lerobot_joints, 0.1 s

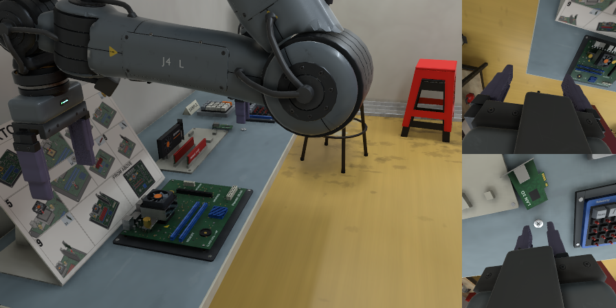R joints -27 33 28 70 -57 -40 34, 171 -586 42, 1 0 -100, -6 -100 0, 31. L joints -38 6 -5 142 7 -103 0, 212 242 265, 0 0 -100, 0 -100 0, 94. Torso joints 714. Base. Camera -187 721 550, 27 -86 -42, -96 -27 -5
{"right_j1.pos": -26.6, "right_j2.pos": 33.0, "right_j3.pos": 27.7, "right_j4.pos": 70.2, "right_j5.pos": -57.0, "right_j6.pos": -39.9, "right_j7.pos": 33.6, "right_grip.pos": 33, "left_j1.pos": -38.3, "left_j2.pos": 5.7, "left_j3.pos": -4.5, "left_j4.pos": 141.6, "left_j5.pos": 7.3, "left_j6.pos": -103.1, "left_j7.pos": -0.1, "left_grip.pos": 100, "t1.pos": 714.3, "forward.pos": 0.0, "left.pos": 0.0, "turn_left.pos": 0.0}

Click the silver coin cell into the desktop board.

{"right_j1.pos": -26.2, "right_j2.pos": 33.0, "right_j3.pos": 27.2, "right_j4.pos": 69.5, "right_j5.pos": -56.2, "right_j6.pos": -39.7, "right_j7.pos": 33.0, "right_grip.pos": 33, "left_j1.pos": -38.3, "left_j2.pos": 5.7, "left_j3.pos": -4.5, "left_j4.pos": 141.6, "left_j5.pos": 7.3, "left_j6.pos": -103.1, "left_j7.pos": -0.1, "left_grip.pos": 100, "t1.pos": 714.2, "forward.pos": 0.0, "left.pos": 0.0, "turn_left.pos": 0.0}
